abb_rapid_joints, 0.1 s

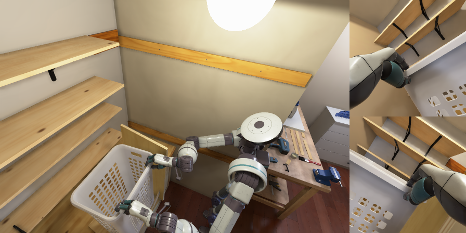R joints 79 -16 -65 95 -10 -99 61, 616 395 1376, 66 10 -75, 74 11 67, 2, tips 23 48 153, 29 75 153, 6 67 155. L joints 19 46 40 111 51 -55 -5, 605 691 1369, 78 14 -61, -61 -9 -79, 13, tips 19 -50 152, 30 -81 154, 7 -86 154. Torso joints 566. Camera 279 963 2312, 26 -74 -62, -92 -38 8
T_ROB_R: MoveAbsJ [79.1,-16.3,-64.9,94.9,-9.6,-98.9,60.7], vmax, fine, tool0;
T_ROB_R: g_MoveTo 2.4;
T_ROB_R: Set_thumb [23.5,48.2,152.6];
T_ROB_R: Set_index [29.3,74.5,153.3];
T_ROB_R: Set_middle [5.7,67.5,155.3];
T_ROB_L: MoveAbsJ [19.0,45.7,39.7,111.3,51.1,-55.2,-4.7], vmax, fine, tool0;
T_ROB_L: g_MoveTo 13.1;
T_ROB_L: Set_thumb [19.4,-50.1,152.2];
T_ROB_L: Set_index [30.4,-81.0,153.7];
T_ROB_L: Set_middle [6.5,-86.2,154.2];
Set_torso [565.8];

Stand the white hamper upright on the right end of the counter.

T_ROB_R: MoveAbsJ [79.2,-16.2,-65.2,95.0,-10.0,-98.8,60.8], vmax, fine, tool0;
T_ROB_R: g_MoveTo 0.0;
T_ROB_R: Set_thumb [25.2,76.8,140.2];
T_ROB_R: Set_index [29.2,58.3,147.3];
T_ROB_R: Set_middle [6.9,55.3,149.0];
T_ROB_L: MoveAbsJ [19.1,45.2,39.8,111.4,50.9,-54.5,-4.7], vmax, fine, tool0;
T_ROB_L: g_MoveTo 0.4;
T_ROB_L: Set_thumb [25.3,-67.8,145.3];
T_ROB_L: Set_index [29.8,-74.2,151.6];
T_ROB_L: Set_middle [6.3,-81.0,152.2];
